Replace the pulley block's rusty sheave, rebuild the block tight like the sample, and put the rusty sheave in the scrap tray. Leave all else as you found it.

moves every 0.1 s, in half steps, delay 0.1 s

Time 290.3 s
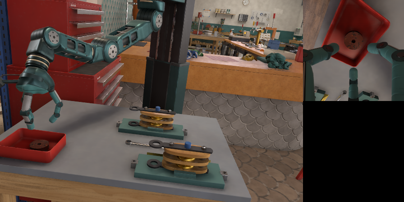C519 R422581420500600500507500600060t500461652i533519652m467519652e457535493

hold
hold
hold
hold
hold
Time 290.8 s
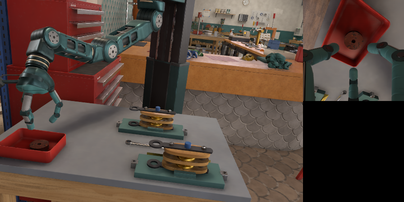C519 R422581420500600500507500600060t500461652i533519652m467519652e457535493

done
